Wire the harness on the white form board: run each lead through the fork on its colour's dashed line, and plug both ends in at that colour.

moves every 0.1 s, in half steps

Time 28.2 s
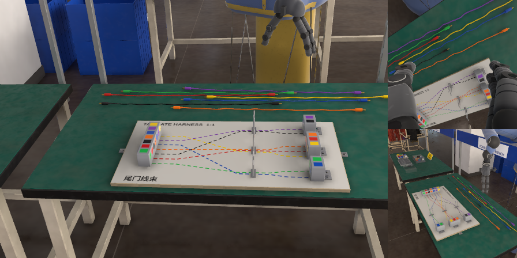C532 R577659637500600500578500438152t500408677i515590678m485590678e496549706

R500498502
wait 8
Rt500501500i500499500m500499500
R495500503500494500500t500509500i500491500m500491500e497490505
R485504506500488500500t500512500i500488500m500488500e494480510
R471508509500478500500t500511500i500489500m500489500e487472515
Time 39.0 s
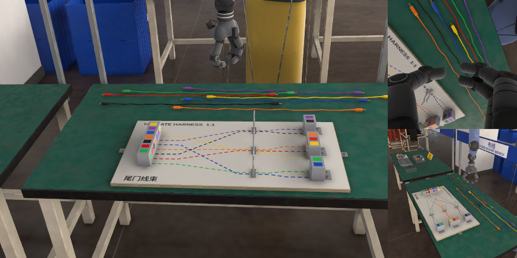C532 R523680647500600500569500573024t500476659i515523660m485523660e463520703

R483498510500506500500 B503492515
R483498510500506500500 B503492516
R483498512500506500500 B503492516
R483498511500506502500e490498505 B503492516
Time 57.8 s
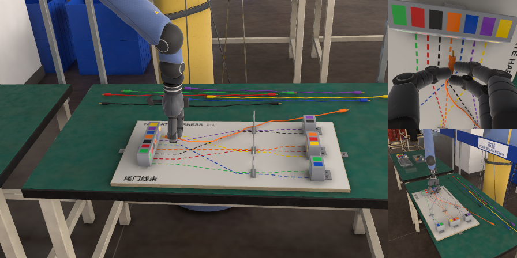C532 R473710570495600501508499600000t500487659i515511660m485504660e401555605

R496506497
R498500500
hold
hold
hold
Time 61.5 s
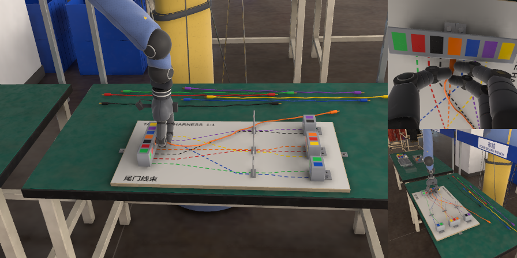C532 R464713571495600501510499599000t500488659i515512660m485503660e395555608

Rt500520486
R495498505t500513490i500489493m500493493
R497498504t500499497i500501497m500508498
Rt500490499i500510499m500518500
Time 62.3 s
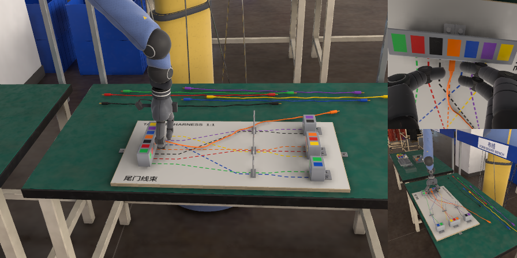C532 R464713571495600501510499599025t500475659i515523660m485523660e395555608

R500464504i500499500
R500452504500502500500m500499500e485478506
R500438502500502498500e475472511
R500430502500502496500e470476516
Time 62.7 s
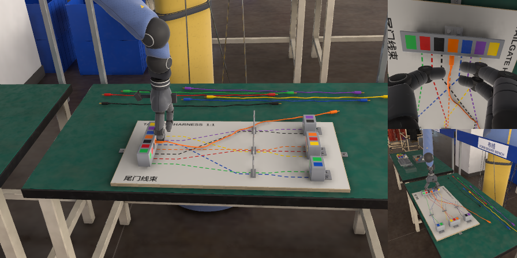C532 R464705571495600501511500599024t500476658i515523660m485523660e391551610

R498440502500502496500
R502456502
R500476502
R502490502500500500500
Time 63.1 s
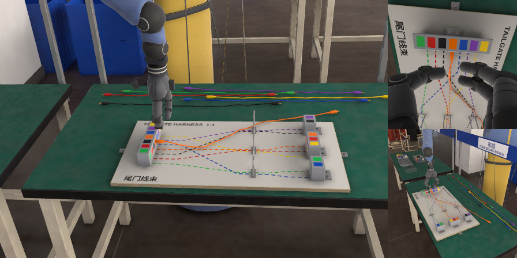C532 R464694571498600500512500599024t500476658i515522660m485523660e386547613

hold
hold
R511488507
R528480513500498500500
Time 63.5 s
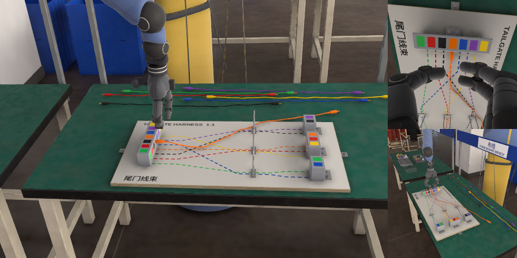C532 R464693571498600500512500599024t500476658i515522660m485523660e386547613

R553476520500496500500
R574478527500494500500
R589484531500492500500e556504467
R597492534500492500500e570502461
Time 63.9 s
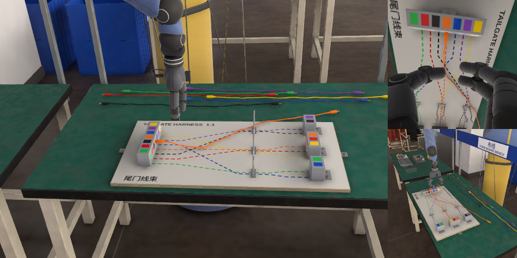C532 R480689576498600500507500600024t500476658i515522660m485523660e394548608

R599496534500494500500
R599498534500494500500
R597496534500492498500
R597496536500492498500
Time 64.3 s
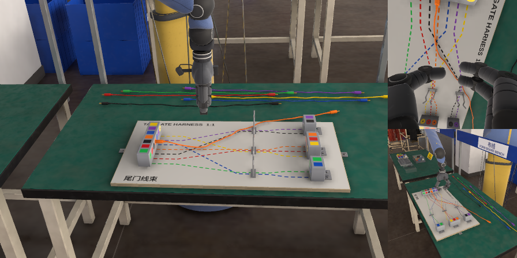C532 R502689583498600500502500600024t500476658i515522660m485523660e410550600

R599496536500492500500e585508469
R599498536500494500500e591506470
R599496534500494498500
R599496534500492498500
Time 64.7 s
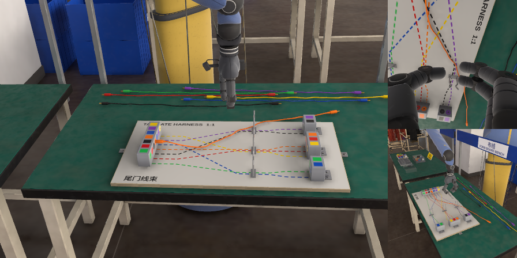C532 R521689589498600500497500600024t500476658i515522660m485523660e430551594

R599496534500492500500
R597498536500494500500
R597498536500494498500e589508489
R599496536500492498500
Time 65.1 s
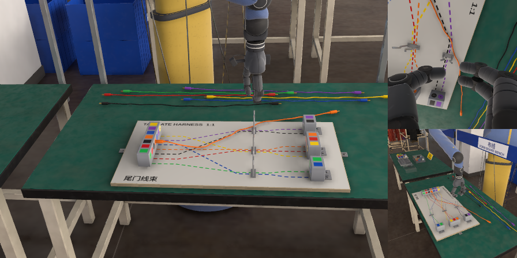C532 R546689597499600500491500600024t500476658i515522660m485523660e451554590

R599496534500492500500
R599498534500494500500
R597500534500494498500
R595502534500492498500e594512508
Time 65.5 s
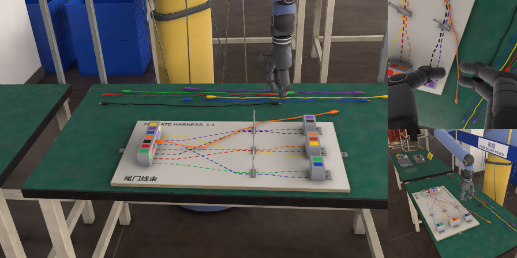C532 R568689604499600500486500599024t500476658i515522660m485523660e472557590

R595510532500492498500e596514512
R595516532498492498500
R591524533498494498500
R591526533500494498500
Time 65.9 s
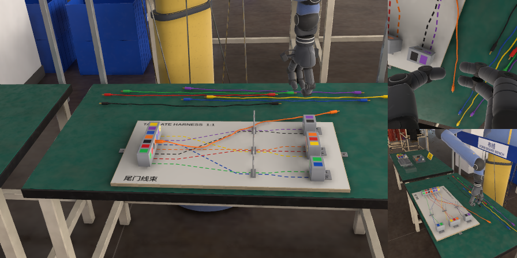C532 R589693610499600500480500598024t500476658i515522660m485523660e493561593

R589530533500494500500
R586528529498494498500e589524531
R576530527498494498500
R562532525
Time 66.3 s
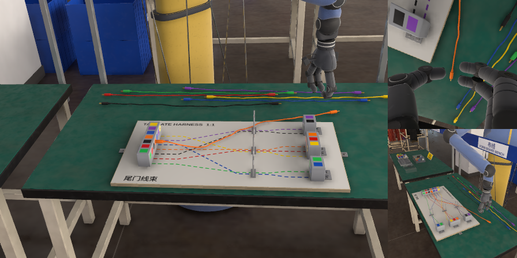C532 R607701616499600500476500597024t500476658i515522660m485523660e512566600

R540528517
R523516509
R509506505
R502500504
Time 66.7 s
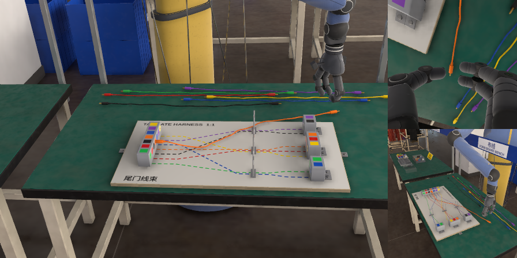C532 R614705618499600500476500597024t500476658i515522660m485523660e519570603

hold
hold
R502512504500502500500
R504530503500504500500
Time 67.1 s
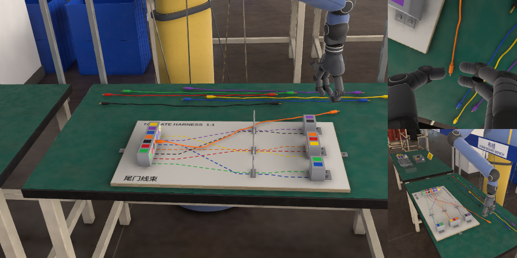C532 R614706619500600500476500597024t500476658i515522660m485523660e519571604

R506542503500506500500
R508544501500508498500
R504546503500508498500
R502544502498508500500
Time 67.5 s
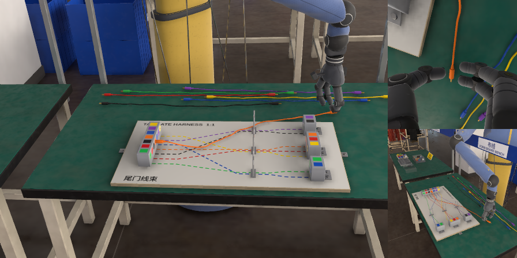C532 R615717619500600501481499598024t500476658i515522660m485523660e521578607

R504532501
R502522504
R500516504
R499512504
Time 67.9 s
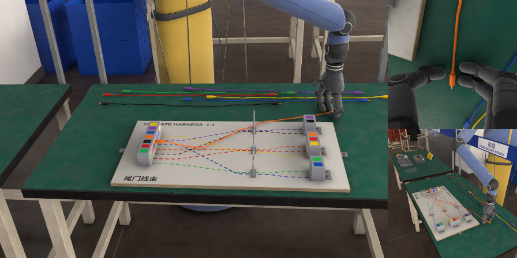C532 R616723619500600500483500599024t500476658i515522659m485522659e523582609

R498506502
Re506502503
Rt500500501i500501501
Rm500501501
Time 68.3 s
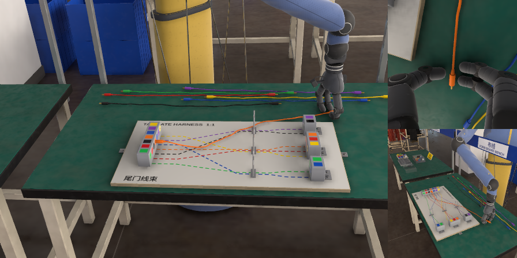C532 R616723619500600500483500599024t500476658i515522659m485522659e523582609

Rt500503501i500497501m500497501
Rt500504501i500496501m500496501
R496506502
Rt500503501i500496501m500496501
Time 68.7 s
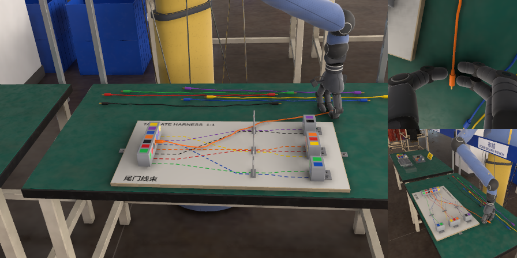C532 R616723619500600500483500599016t500480658i515519659m485519659e523581609

Rt500503501i500496501m500496501
Ri500496501m500496501
Rt500503501i500496501m500496501
Rt500503501i500496501m500496501
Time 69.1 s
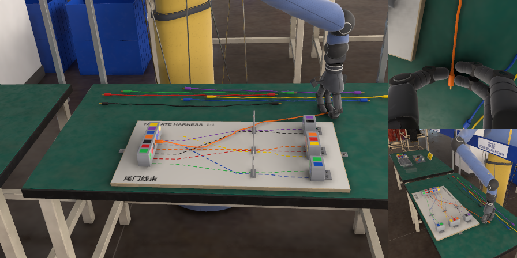C532 R616723619500600500483500599010t500482658i515515660m485515659e523581609

Rt500503501i500496501m500496501
Rt500503500i500496500m500496500
Rt500498500i500495500m500501500
Ri500495500
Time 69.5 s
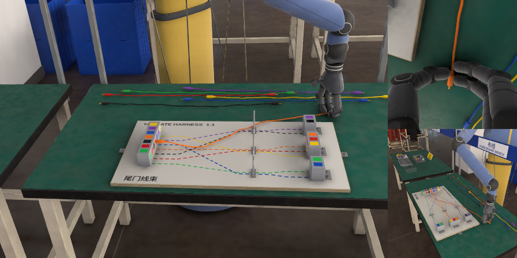C532 R616723619500600500483500599005t500484658i515510659m485512659e523581609

hold
Ri500496501
Ri500496501
hold
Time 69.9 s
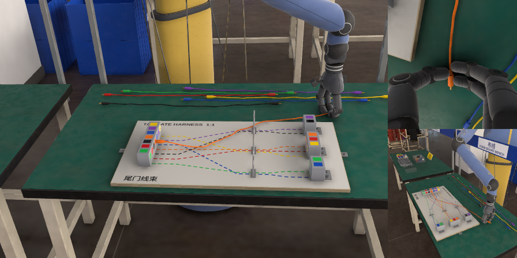C532 R616723619500600500483500599004t500483657i515506659m485513659e523582609

Rt500500501i500500501
Rt500504499i500499499m500498500
Rt500509497i500495497m500494498
R498496502t500512495i500492496m500492497
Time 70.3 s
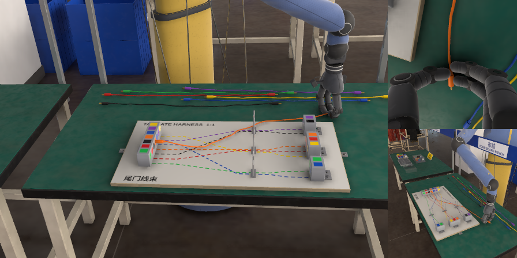C532 R616723619500600500483500599001t500485657i515505658m485512658e523582609

R498488502m500492497
R500480502t500509496i500493497
R500476502t500505498i500496498m500494498
R500474502t500504499i500497499m500495499
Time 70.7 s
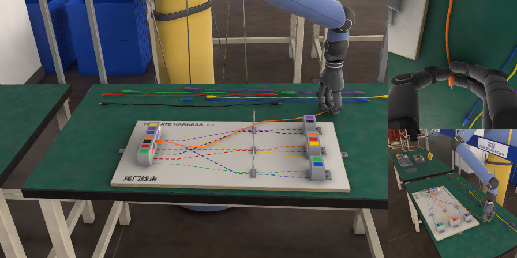C532 R616720618500600500483500599000t500486657i515504659m485513660e522580608

R499476504t500504498m500495498
R499484504i500496498
Rt500505498
hold
hold
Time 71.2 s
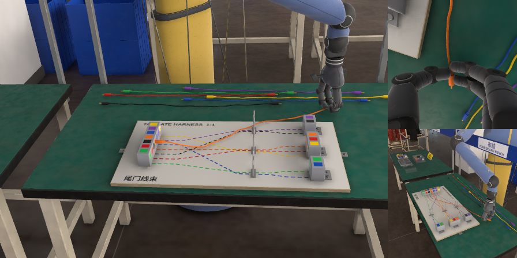C532 R615717619500600500483500599000t500486658i515505660m485513660e522578607

R500490500t500506497i500495498m500493497
R498480496500502500500t500507496i500494497m500492496
R485464496500504500500t500508496
R469450496500506500500i500494496
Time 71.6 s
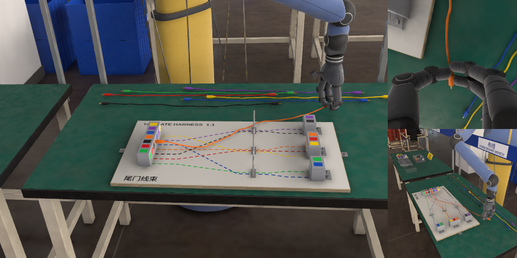C532 R615715618500600500484500599000t500486658i515504660m485512660e519576605

R450440500500506500500
R432436506500506500500t500510494i500492495m500491495e435462466
R425432509t500511493i500491494m500489494e431458466
R421430510502504502500t500513492i500489493m500488493e428460469
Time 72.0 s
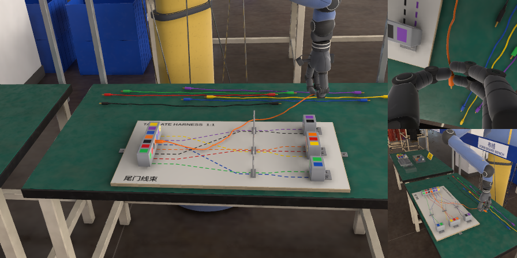C532 R601700618501600499489501599000t500486658i515504660m485512660e505567598

R421434510502506502500t500514491i500488493m500486493
R421432510502508502500t500516490i500487492m500485492
R421432510502506502500t500517489i500486491
R423432510500506502500
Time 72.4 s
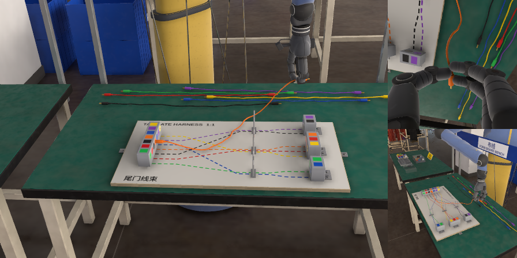C532 R585687620501600500493500600000t500487658i515504660m485511660e486559592

R421432510500506502500m500485491
R421432510500506502500e422458488
R423432510502506502500
R423434510502506504500e423458494
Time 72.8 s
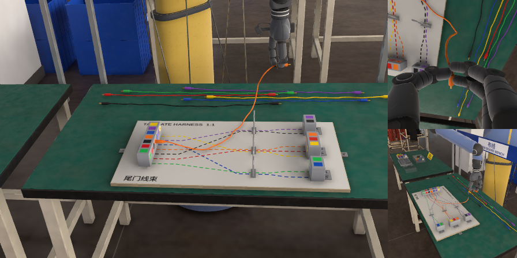C532 R568673621501600499498501600000t500487658i515504660m485511660e468550589

R422442504500506504500e433440496
R426452491500506502500e427438499
R434476468502506502500e422470504
R437504447502506502500e422500508
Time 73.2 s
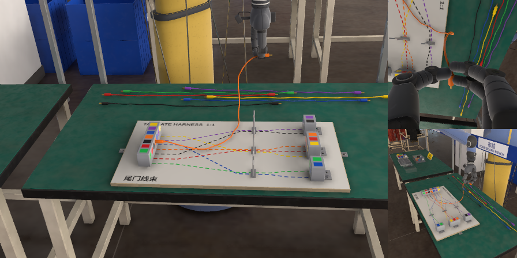C532 R551662620501600499502501600000t500487658i515504660m485511660e452540589

R443518431500506502500t500516490i500487492m500486492e426506507
R442530423500506502500t500513492i500490494m500489494e433512510
R442530423500506502500t500509495i500493496m500491496e433514510
R446526422498506500500e439508514
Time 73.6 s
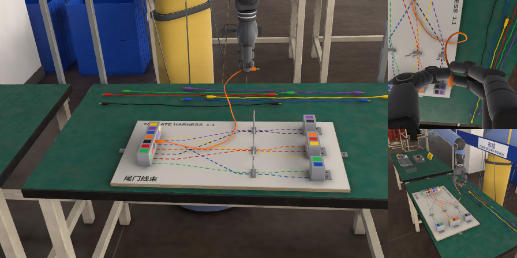C532 R537666604500600501507499600000t500487658i515504660m485511660e437541591

R444532426498506500500t500511494i500491495m500490495e445516513
R444526422498506498500t500509495i500492496m500491496e451506512
R442532423498506500500t500511494i500491495m500490495
R446526422498506500500e455522514
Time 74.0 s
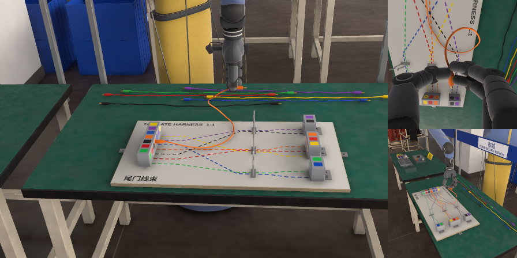C532 R525674586500600501512499599000t500486659i515504660m485512661e426543594

R448528424498506500500t500510494i500492495m500491495
R457532431
R491536447498502500500t500512493i500491494m500489494
R528540462498504500500t500513492i500490493m500488493
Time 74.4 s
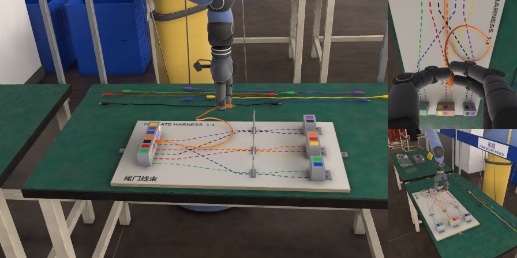C532 R515683568500600501515499599000t500486659i515504660m485512661e423547595

R562544478t500515491i500488493m500487493
R581546490t500516489i500487491m500485491
R588538493t500518488i500486490m500484490
R584530496m500484491e583526490
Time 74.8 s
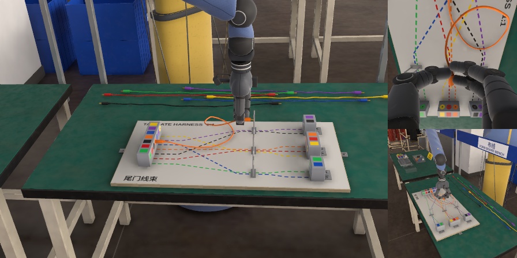C532 R529692564499600501517499599000t500487659i515503660m485511661e440554592

R578520494e582520492
R570514495e574518495
R554508497t500517489i500487491m500485492
R536506499t500515490i500488492m500487492
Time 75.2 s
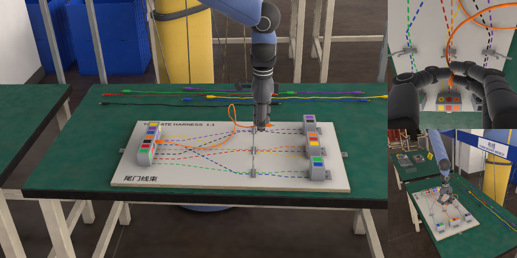C532 R546697562499600501517499599000t500487659i515503660m485511660e456557590

R518500502t500512493i500490494m500489494
Rt500509495i500493496m500492496
R498496502
hold
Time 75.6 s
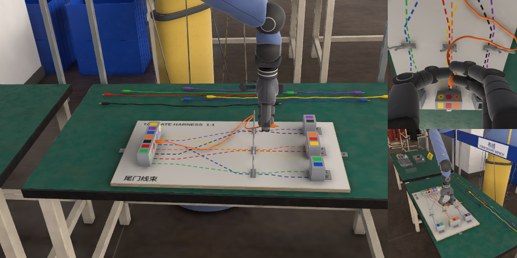C532 R548698562500600500517500599000t500486659i515504661m485512661e458558590

hold
hold
R500506504499500492500
R500518504498500484500
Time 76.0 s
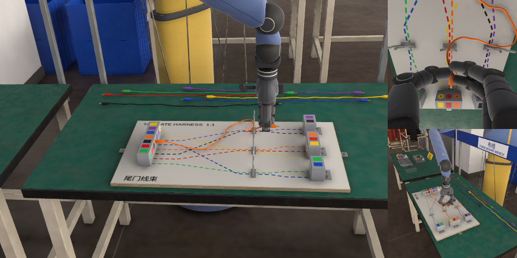C532 R549698562501600500517500599000t500486659i515504661m485512661e456559590

R499532504497500476500t500510494i500492495m500491495
R500540502496500470500
R502542504494500468500t500512493i500491494m500489494
R505536505495500472500t500514491i500489493m500488493
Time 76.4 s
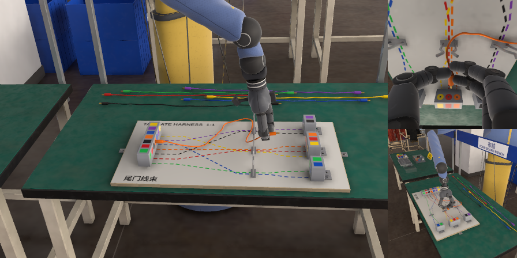C532 R549706562518598498516499599000t500486659i515504661m485512661e443565593

R509524509498500482500t500515490i500488492m500486492
R520512514499500494500t500517489i500487491m500485491
R536504514501500508500t500516490m500485492e554504493
R552500512502500518500t500513492i500490494m500488494e597500488
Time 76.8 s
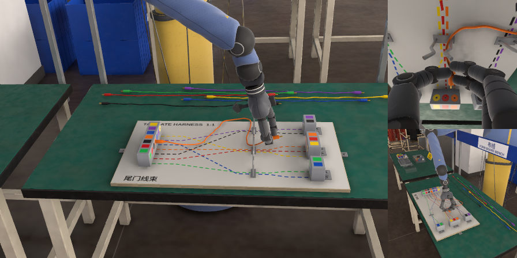C532 R554711564525597497516499599000t500487659i515503661m485511661e444568593

R560498509503502524500t500510494i500492495m500491495
R555502507501502526500t500512493i500490494m500489494
R541502505501502522500t500514491i500489493m500488493
R527502503500500516500t500515490i500488492m500486492
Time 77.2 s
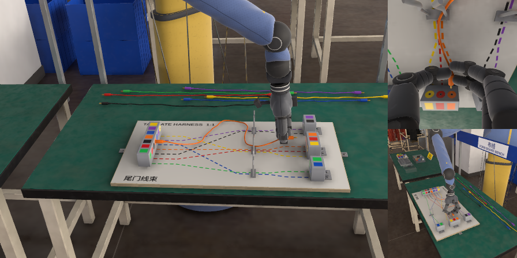C532 R565713565509600499518500598000t500487659i515504661m485511661e467569592

R510500501501500510500
Rt500511493i500491494m500490494
Rt500509494i500493495m500491495
hold
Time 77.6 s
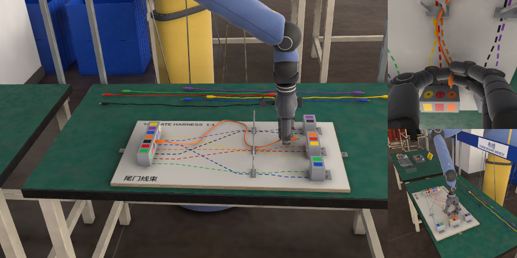C532 R566713565505600500518500598000t500487659i515504661m485511661e473569592

hold
hold
R515498504498502498500
R525496503
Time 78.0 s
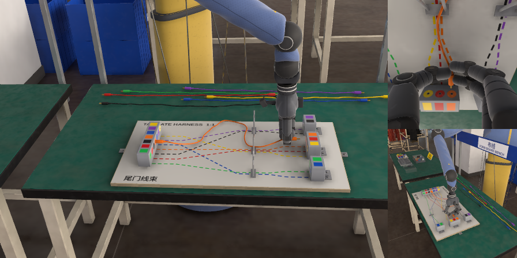C532 R567713565505600499518500598000t500486659i515503660m485511661e474569593

R525496503t500511494i500492495
R518496502
R518496502
R518494502500500498500
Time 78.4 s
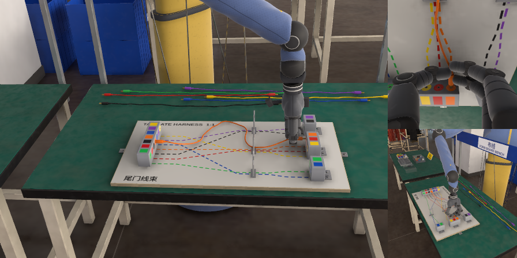C532 R571713565505600499518500598000t500486659i515503660m485511661e478570593

R512494502t500512493i500491495m500490495
R506496503t500514491i500490493m500488493
Rt500515490i500488492m500487492
Rt500517488i500486491m500485491
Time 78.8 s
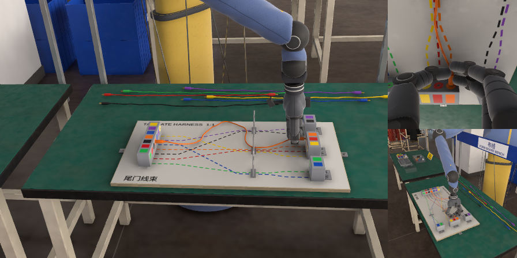C532 R573713564506600499519500598000t500486659i515503660m485511661e478570593

R506494503t500520486i500484489m500483490
R513492504t500521486
R521488505i500484489m500482490
R533484506
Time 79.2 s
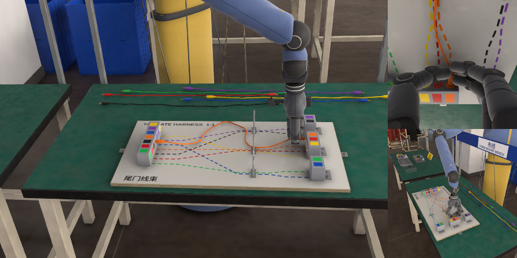C532 R573713565506600499519500598000t500487659i515503660m485511661e479570593

R541482507t500521485m500482489
R537484509
hold
hold
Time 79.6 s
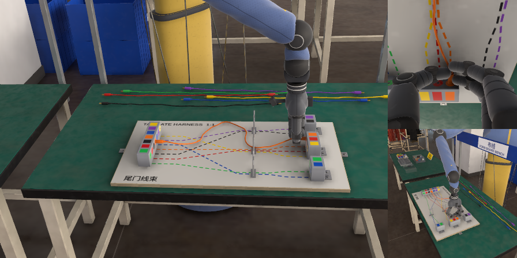C532 R574712565505600499520500598000t500486660i515502660m485510661e481571594

hold
Rt500522484
R533484508
R519490506
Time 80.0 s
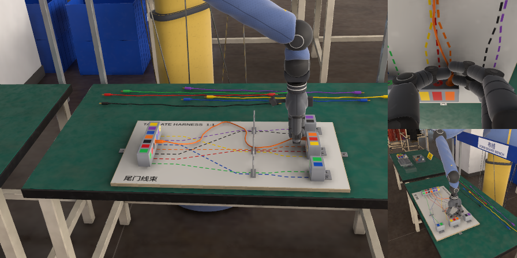C532 R574712565505600499520500598000t500486660i515502660m485510661e481571593

R504494503
R502496504
hold
hold
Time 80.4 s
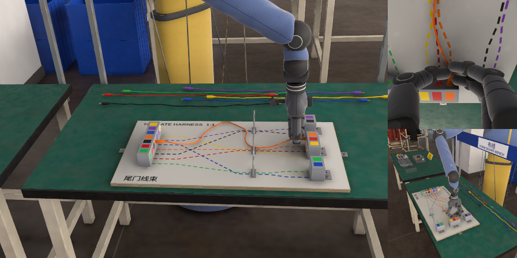C532 R574713565506600499519500598000t500486660i515502660m485510661e479571593

R507494505t500521485
R505494505t500515489i500493493m500489492
Rt500501496i500509498m500502497
Rt500491500i500519500m500511499
